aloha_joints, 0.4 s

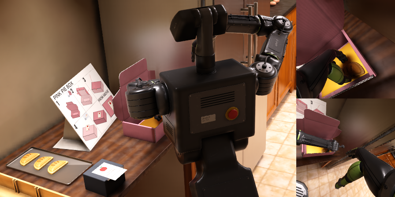R joints 111 44 -74 131 84 -101 84, 375 -129 359, 0 0 -100, 100 0 0, 96, tips 15 -12 123, 21 106 124, 4 106 125, -13 107 122, -28 104 102. L joints 73 -8 -94 45 49 -82 101, 588 -22 24, -10 -8 -99, -74 -66 13, 50, tips 15 -15 124, 23 -80 125, 6 -80 125, -10 -40 66, -22 -40 59. Torso joints 435. Base. Camera -1204 525 992, 88 -23 -41, -29 -95 -9
[1.272, -0.131, -1.634, 0.787, 0.856, -1.431, 1.771, 0.52, 0.015, -0.015, 0.124, 0.023, -0.080, 0.125, 0.006, -0.080, 0.125, -0.010, -0.040, 0.066, -0.022, -0.040, 0.059, 1.940, 0.773, -1.300, 2.283, 1.470, -1.756, 1.473, 1.00, 0.015, -0.012, 0.123, 0.021, 0.106, 0.124, 0.004, 0.106, 0.125, -0.013, 0.107, 0.122, -0.028, 0.104, 0.102, 0.435, 0.000, 0.000, 0.000]

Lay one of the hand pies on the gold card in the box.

[1.320, -0.095, -1.597, 0.867, 0.877, -1.504, 1.766, 0.54, 0.015, -0.015, 0.124, 0.024, -0.082, 0.126, 0.006, -0.079, 0.125, -0.010, -0.040, 0.066, -0.021, -0.040, 0.059, 1.942, 0.774, -1.297, 2.287, 1.473, -1.758, 1.476, 1.00, 0.015, -0.012, 0.123, 0.021, 0.106, 0.124, 0.004, 0.106, 0.125, -0.013, 0.107, 0.122, -0.028, 0.104, 0.102, 0.435, 0.000, 0.000, 0.000]
